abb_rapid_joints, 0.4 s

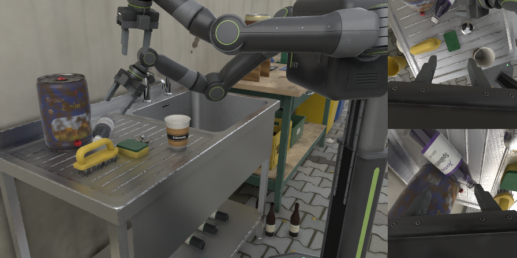R joints 41 19 80 19 -83 -38, 723 -293 414, 60 5 -80, -58 71 -39, 78. L joints 90 -13 41 21 -109 150, 649 -125 626, 14 -22 -97, -93 -36 -5, 55. Torso joints 803. Camera 695 904 756, -20 -91 -35, -98 21 0
T_ROB_R: MoveAbsJ [40.6,19.5,80.4,19.2,-83.2,-38.4], vmax, fine, tool0;
T_ROB_R: g_MoveTo 77.9;
T_ROB_L: MoveAbsJ [90.4,-12.9,41.3,21.1,-109.4,150.2], vmax, fine, tool0;
T_ROB_L: g_MoveTo 55.3;
Set_torso [803.3];

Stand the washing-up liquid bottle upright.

T_ROB_R: MoveAbsJ [43.9,20.8,70.7,19.1,-83.2,-57.1], vmax, fine, tool0;
T_ROB_L: MoveAbsJ [90.4,-12.9,41.3,21.1,-109.4,150.1], vmax, fine, tool0;
